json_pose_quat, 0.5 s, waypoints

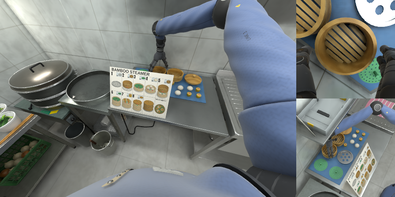R 981 -156 77, -1 -1 -100, -40 92 0, 152, tips 0 -97 174, 15 95 175, -15 95 175. Base. Camera 137 -9 619, 66 -3 -75, -5 -100 0
{"arm": {"position": [0.981, -0.156, 0.077], "rotation": [0.006, 0.204, -0.979, 0.002], "gripper": 0.152, "thumb": [0.000, -0.097, 0.174], "index": [0.015, 0.095, 0.175], "middle": [-0.015, 0.095, 0.175]}, "base": [0.000, 0.000, 0.000]}

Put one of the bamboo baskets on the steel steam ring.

{"arm": {"position": [0.980, -0.155, 0.062], "rotation": [0.004, 0.204, -0.979, 0.002]}}
